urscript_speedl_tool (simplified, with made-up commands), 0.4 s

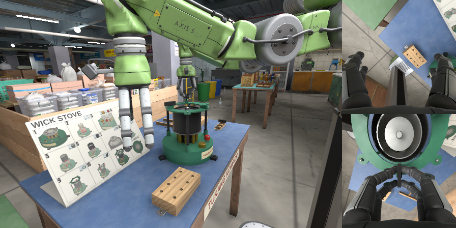R 73 151 857, 1 100 0, -100 1 3, 2, tips 19 -8 146, 18 10 146, -18 9 146, -18 -9 146. L -76 129 343, 0 100 0, -20 0 98, 126, tips 18 83 141, 18 -82 142, -18 -82 142, -18 83 142. Base. Camera 1186, -1 28 96, 100 4 0

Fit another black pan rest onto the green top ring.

right: speedl(in_tool([-0.001, 0.002, 0.015, 0.00, 0.00, 0.00]), a=5)
right: rq_move(255)
right: set_thumb([0.000, -0.004, 0.003])
right: set_index([0.000, 0.008, 0.005])
right: set_middle([0.000, 0.007, 0.007])
right: set_ring([0.000, -0.006, 0.003])
left: speedl(in_tool([0.000, 0.000, 0.000, 0.00, 0.00, 0.00]), a=5)
left: rq_move(0)
left: set_thumb([0.000, 0.000, 0.000])
left: set_index([0.000, 0.000, 0.000])
left: set_middle([0.000, 0.000, 0.000])
left: set_ring([0.000, 0.000, 0.000])
set_base([0.000, 0.000, 0.000])
